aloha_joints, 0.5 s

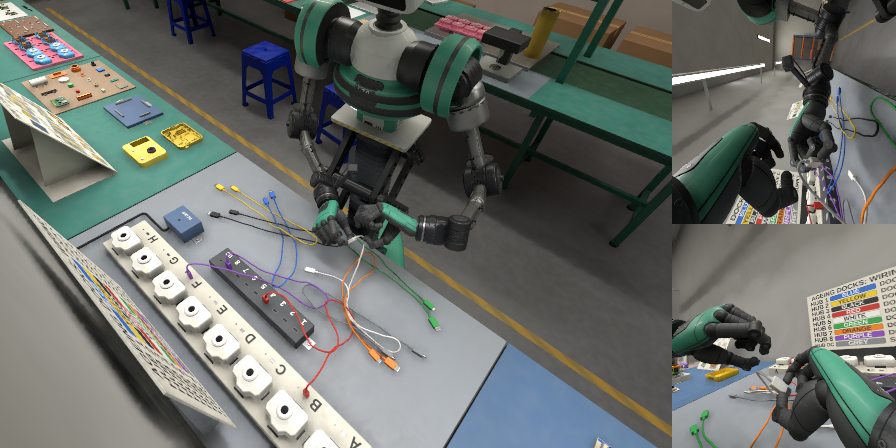R joints 16 6 -49 97 -22 -12 80, 461 193 97, 28 86 -43, 84 0 54, 4, tips 18 33 107, 18 59 108, 6 45 62, -10 42 56, -22 42 51. L joints 2 33 13 108 111 -74 -112, 458 210 151, 65 -55 -53, 28 82 -50, 11, tips 18 -28 106, 17 -65 108, 6 -43 74, -10 -40 66, -22 -39 59. Torso joints 274. Base. Camera 962 447 796, -58 -34 -74, -56 82 6
[0.042, 0.568, 0.222, 1.883, 1.934, -1.289, -1.951, 0.11, 0.018, -0.028, 0.106, 0.017, -0.065, 0.108, 0.006, -0.043, 0.074, -0.010, -0.040, 0.066, -0.022, -0.039, 0.059, 0.276, 0.103, -0.852, 1.691, -0.389, -0.216, 1.395, 0.04, 0.018, 0.033, 0.107, 0.018, 0.059, 0.108, 0.006, 0.045, 0.062, -0.010, 0.042, 0.056, -0.022, 0.042, 0.051, 0.274, 0.000, 0.000, 0.000]

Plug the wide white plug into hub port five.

[0.037, 0.562, 0.219, 1.878, 1.932, -1.291, -1.962, 0.11, 0.018, -0.028, 0.106, 0.018, -0.065, 0.108, 0.006, -0.043, 0.074, -0.010, -0.040, 0.066, -0.021, -0.039, 0.059, 0.272, 0.099, -0.849, 1.689, -0.393, -0.214, 1.393, 0.00, 0.020, 0.051, 0.096, 0.022, 0.042, 0.097, 0.006, 0.045, 0.063, -0.010, 0.042, 0.057, -0.022, 0.042, 0.051, 0.274, 0.000, 0.000, 0.000]
